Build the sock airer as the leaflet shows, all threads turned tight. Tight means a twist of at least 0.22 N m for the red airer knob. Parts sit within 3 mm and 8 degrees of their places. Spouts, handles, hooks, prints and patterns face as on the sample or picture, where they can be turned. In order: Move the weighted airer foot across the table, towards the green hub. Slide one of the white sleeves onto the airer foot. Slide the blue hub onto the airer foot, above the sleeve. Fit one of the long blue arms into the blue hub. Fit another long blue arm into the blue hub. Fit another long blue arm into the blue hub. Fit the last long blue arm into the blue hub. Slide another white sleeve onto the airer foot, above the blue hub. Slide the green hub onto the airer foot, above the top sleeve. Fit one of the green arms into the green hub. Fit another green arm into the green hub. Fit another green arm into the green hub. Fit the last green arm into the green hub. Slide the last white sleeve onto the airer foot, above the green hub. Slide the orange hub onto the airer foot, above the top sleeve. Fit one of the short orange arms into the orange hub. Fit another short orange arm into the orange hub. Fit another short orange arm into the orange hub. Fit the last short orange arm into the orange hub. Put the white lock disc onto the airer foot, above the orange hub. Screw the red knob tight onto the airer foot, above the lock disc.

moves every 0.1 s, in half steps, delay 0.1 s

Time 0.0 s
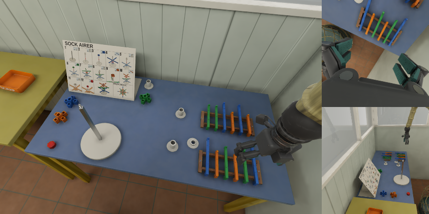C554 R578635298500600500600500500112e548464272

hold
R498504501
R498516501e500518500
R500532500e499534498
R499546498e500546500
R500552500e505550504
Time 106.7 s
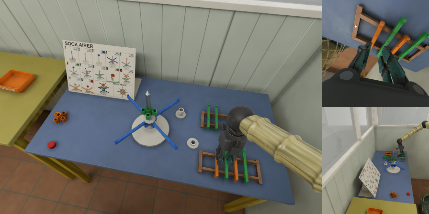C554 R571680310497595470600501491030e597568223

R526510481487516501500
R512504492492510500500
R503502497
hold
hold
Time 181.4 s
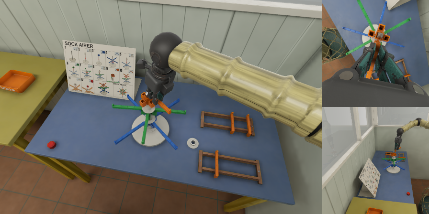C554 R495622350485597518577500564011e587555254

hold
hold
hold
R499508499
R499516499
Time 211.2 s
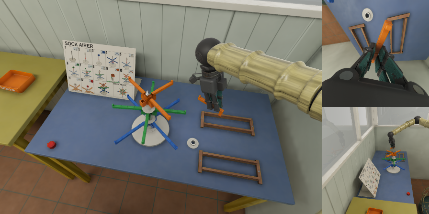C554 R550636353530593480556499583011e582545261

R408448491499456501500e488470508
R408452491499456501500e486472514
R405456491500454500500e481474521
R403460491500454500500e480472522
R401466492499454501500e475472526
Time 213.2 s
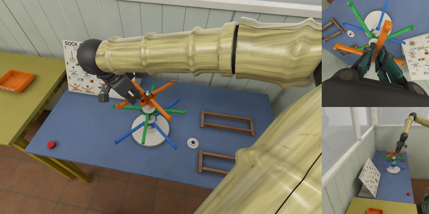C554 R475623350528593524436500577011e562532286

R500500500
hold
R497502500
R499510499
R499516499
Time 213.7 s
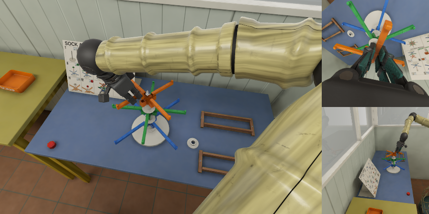C554 R475623350528593524436500577011e561532286

R499518499
R499518499
R499516499
R500516500501500499500e500512506
R500516500e500514506
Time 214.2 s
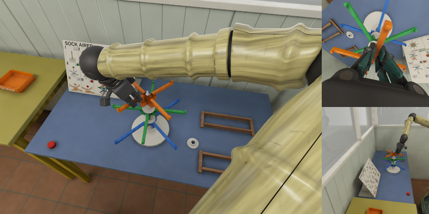C554 R475628350528593524436500577011e561535288

R499518499e496512507
R499520499501498499500e497510506
R499522499e496512507
R499524499500500500500e498514507
R500522500500500500500
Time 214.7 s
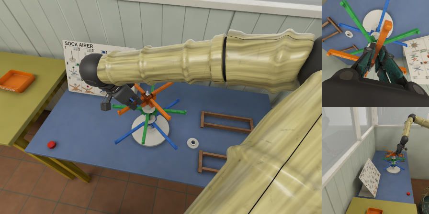C554 R475632350530592526436499576011e560537290

R499520499499500499500
R499516499
R499516499499500501500
R500516500
hold
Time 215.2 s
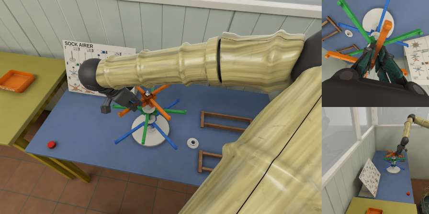C554 R475633350532590528436499577011e559536291

hold
R500508500497500503510
R500500500497500503518
R500498500
hold
hold
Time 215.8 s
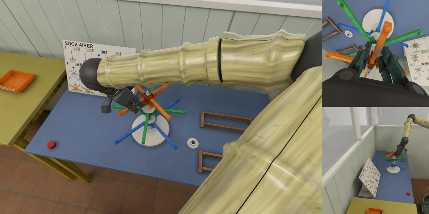C554 R475633350531591527436499577029e559536290

R500498500
R497490497
R490480493e499492499
R483462485e493484498
R482446481e497472491
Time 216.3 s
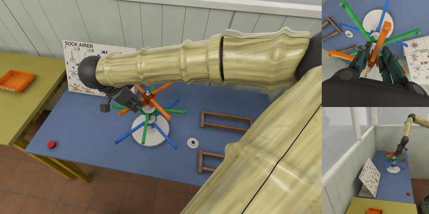C554 R473630349531591527436499577029e559534290

R509440480497498503500e519472465
R546446481496498504500e545482437
R577460485494498506500e567498417
R594476488493496507520e572512407
R601490492491496508500e569520404
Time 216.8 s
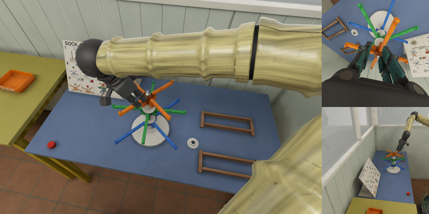C554 R484617344527593524434499575030e572531272

R601500492491496508500e563528407
R598514492493496507500e556536414
R595530492493496507500e547540422
R591546494491496508500e540542432
R582556496493496507500e531544446
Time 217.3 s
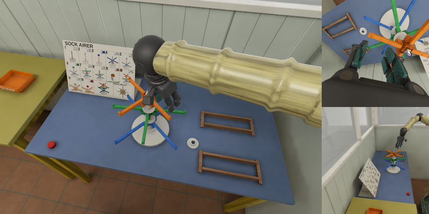C554 R511620342518597518431500572049e587541249

R572568498493496507500e524542458
R564576497493496507500e518542469
R557582499494496506500e512540480
R551588498494496506500e510536485
R542590498494496506500e507538493
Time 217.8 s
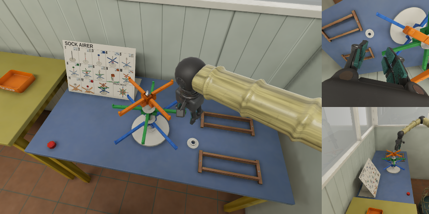C554 R530641341511599512428500570049e592552241

R535592499493496507500e504534502
R530596499493496507500e500534511
R524598499494496506500e498536516
R518600496494496506500e497534520
R514596498494496506500e494536525
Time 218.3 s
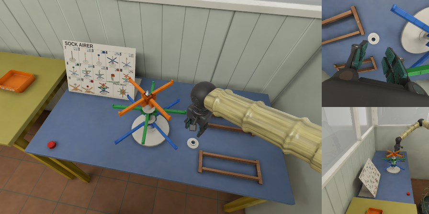C554 R539668341504600505426500567049e592562244

R507586499494496506500e492536527
R504570499496496504500
R503546500497498503500
R501528499
R500512500500500500500
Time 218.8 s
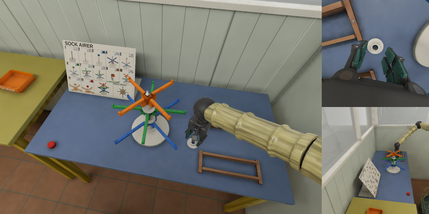C554 R542687341500600500424500565049e590568250

hold
hold
hold
R499510499
R499522499
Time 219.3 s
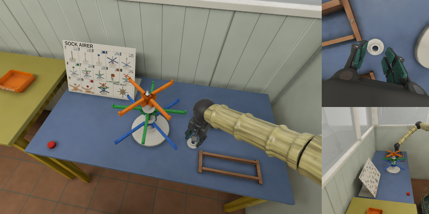C554 R542689341500600500424500565049e590569250

R499532499
R499534501
R499528501e497520506
R500518500e500514500
R500508497
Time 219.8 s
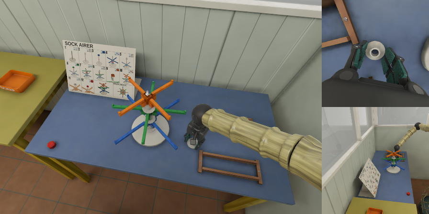C554 R542697341500600500424500565049e589572253

hold
hold
R499500501500500500460
R499500501500500500460
R499500499500500500460
R499498499500500500473
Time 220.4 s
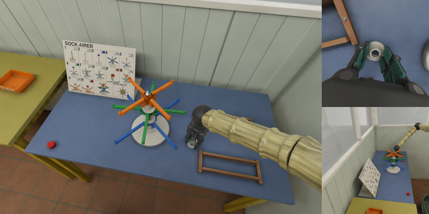C554 R542698341500600500424500565025e589573253

hold
hold
hold
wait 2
R500488500
R500474500
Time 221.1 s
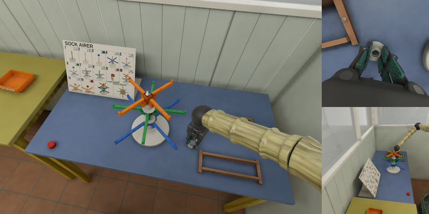C554 R542697341500600500424500565025e589572252

R499450501
R501428504e508476479
R504408510500502500500e511470471
R507398513500504500500e508464476
R505392520500504500500e505462482
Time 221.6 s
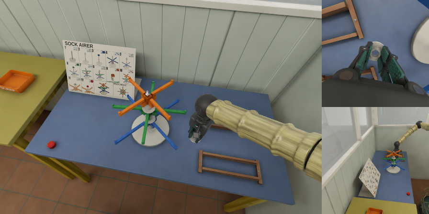C554 R543676343500600501425500566025e591564246

R500394520497504500500e500464492
R490394521497506500500e499464496
R478394521500506500500e496460501
R464400518500506500500e491462511
R453406517e490462515
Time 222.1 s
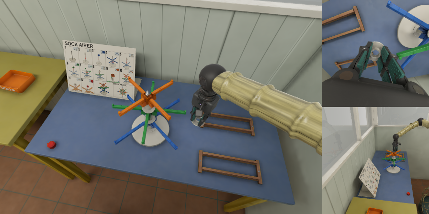C554 R539647348500600500428500570025e590554245

R439412517500504500500e485462525
R427418517500506500500e481462535
R419428514499506499500e478464540
R413434511499504501500e475464543
R412438509499504501500e472466546
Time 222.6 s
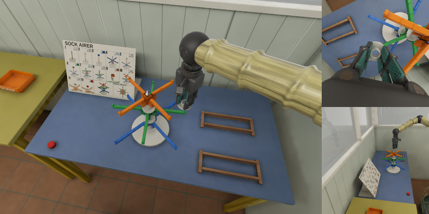C554 R519626352500600500431500573025e585543254

R409440512500504500500e469464549
R405452516500506500500e462462556
R405464522500506500500e457470563
R414488526500504500500
R430512528
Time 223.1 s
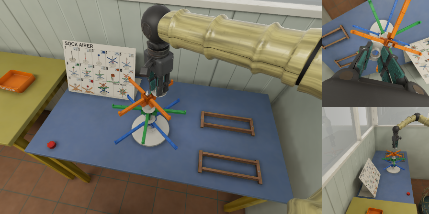C554 R494614357501600500435500576025e574535270

R451518521500502503500
R474514514
R489506505501502501500
hold
hold
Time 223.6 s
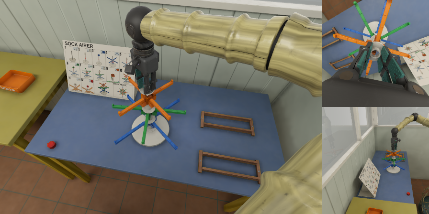C554 R487618360500600500436500577025e570534277

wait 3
R501500501
hold
R501500499
hold
hold
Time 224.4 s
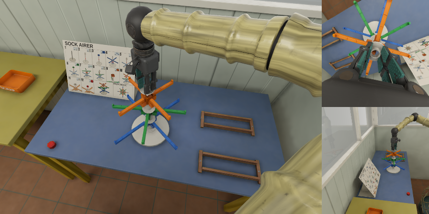C554 R487618360500600500436500577025e570534276

R497504500e500508503
R497510500e501514504
R500514500e500508503
R500516500e500504503
R499514499e500506503
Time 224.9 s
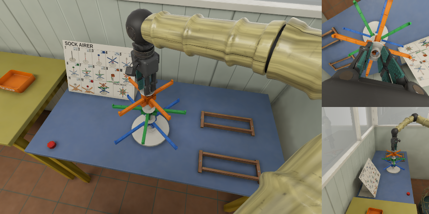C554 R487620360500600500436500577025e570536277

R497514500e500506503
R499514501e500508503
R500514500
R500514500
R499514499
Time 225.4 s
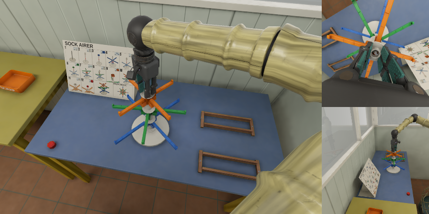C554 R487624360500600500436500577025e570538278

R497512500
R497510500
R499510499
hold
hold
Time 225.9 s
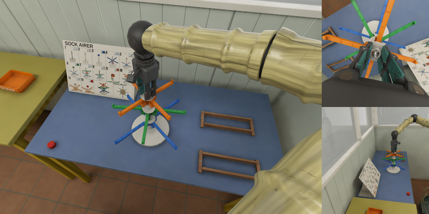C554 R487627360500600500436500577025e570539278

hold
R499500499500500500519
hold
hold
hold
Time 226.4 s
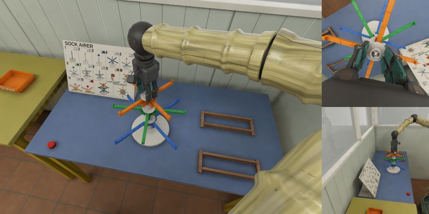C554 R487627360499600500436499577044e570539278

R499492501
R500482500
R496464498e499486496
R487442498499498499500e496476496
R463442493499490499500e486474508
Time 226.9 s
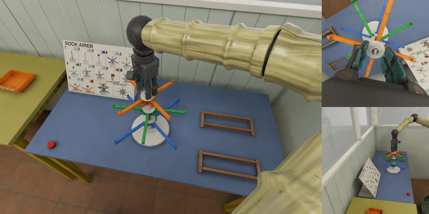C554 R486619360500600500435500576044e570536277

R427466487500482500500e472482529
R401492481500476500500e458484546
R392510479500474500500e451492555
R394522479500474500509e448500558
R397528479500474500500e445506561
